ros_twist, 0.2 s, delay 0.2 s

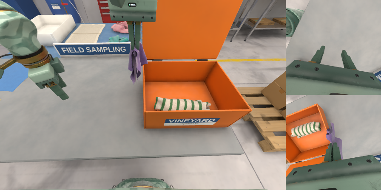R 502 22 290, 0 1 -100, 6 100 1, 3. L 426 285 164, 1 0 -100, 87 49 0, 55. Base. Head 0 52. Camera 162 -2 468, 62 0 -78, 0 -100 0

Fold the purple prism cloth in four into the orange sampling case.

right_twist: {linear: {x: 0.000, y: 0.000, z: 0.000}, angular: {x: 0.00, y: 0.00, z: 0.00}}
right_gripper: {position: 0.000}
left_twist: {linear: {x: 0.000, y: 0.000, z: 0.000}, angular: {x: 0.00, y: 0.00, z: 0.00}}
left_gripper: {position: 0.055}
cmd_vel: {linear: {x: 0.010, y: -0.132}, angular: {z: -0.01}}
head: {pan: 0.00, tilt: 0.00}
